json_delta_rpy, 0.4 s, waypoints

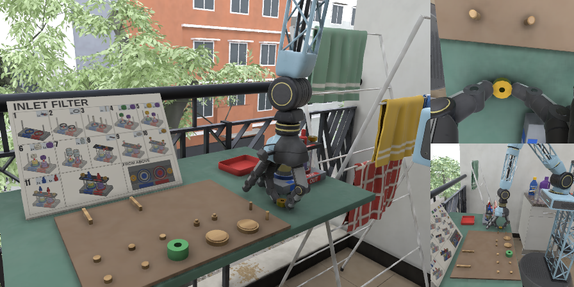R 514 156 25, -1 -1 -100, 99 14 -1, 23, tips 0 -24 175, 30 109 170, 0 22 178, -30 109 170. Base. Camera -64 698 386, 83 -48 -27, -50 -87 2

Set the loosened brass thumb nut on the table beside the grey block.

{"arm": {"position": {"x": 0.2, "y": 0.1, "z": -2.0}, "rotation": {"roll": 0.1, "pitch": -0.1, "yaw": 0.0}, "grip": 0.05, "thumb": {"thumb_x": 0.0, "thumb_y": 10.3, "thumb_z": -4.1}, "index": {"index_x": 0.0, "index_y": 0.4, "index_z": 0.0}, "middle": {"middle_x": 0.0, "middle_y": -17.1, "middle_z": -6.0}, "ring": {"ring_x": 0.0, "ring_y": 0.4, "ring_z": 0.0}}, "base": {"forward": -0.2, "left": 0.0, "turn_left": 0.0}}
